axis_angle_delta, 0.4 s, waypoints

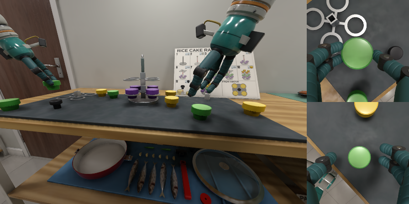R 447 -165 96, 32 22 -92, 60 -80 2, 69, tips 0 -44 146, 12 43 147, -12 42 147. L 644 351 101, 26 -37 -89, -83 -56 -1, 45, tips 0 31 145, 12 -31 147, -12 -30 146. Camera 193 -10 142, 95 -10 -30, -11 -99 0

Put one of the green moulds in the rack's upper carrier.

right position: -0.6 -0.7 -1.8; rotation: -0.09 0.40 0.91 3.7; gripper: 7.0; thumb: 0.0 0.0 0.0; index: 0.0 0.0 0.0; middle: 0.0 0.0 0.0
left position: 1.1 -15.8 3.9; rotation: -0.03 0.01 -1.00 12.3; gripper: 3.0; thumb: 0.0 -0.9 -0.2; index: 0.0 0.6 -0.2; middle: 0.0 0.7 -0.1
